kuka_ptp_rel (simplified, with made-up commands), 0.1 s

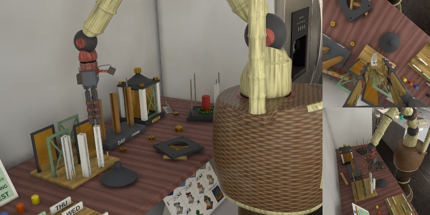R joints -22 30 24 87 0 39 -18, 599 234 222, 0 0 -100, -65 76 0, 35. Torso joints 425. Base. Camera -476 1175 697, 60 -74 -31, -79 -61 -7

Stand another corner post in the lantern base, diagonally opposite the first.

PTP_REL {A1 0.36, A2 0.84, A3 0.29, A4 -0.48, A5 0.59, A6 -0.88, A7 -1.33}
